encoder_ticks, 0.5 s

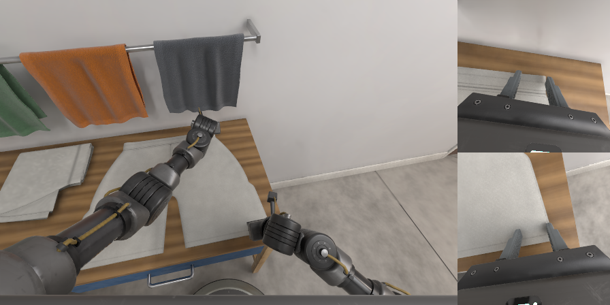R joints 2 20 -46 124 -18 -90 57, 360 -103 837, 42 9 -90, 20 -98 0, 50. L joints 43 -7 -33 45 13 -51 28, 765 97 858, 67 7 -74, 11 -99 0, 50. Torso joints 830. Base. Head 0 52. Camera 125 0 1519, 61 0 -79, 0 -100 0
2069,2277,1527,3463,1845,1019,2692,50,2538,1973,1671,2560,2201,1466,2363,50,830,0,0,2048,2048,2641

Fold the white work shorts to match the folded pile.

2076,2273,1518,3457,1842,1014,2701,39,2539,1973,1671,2559,2201,1466,2363,50,830,0,0,2048,2049,2640
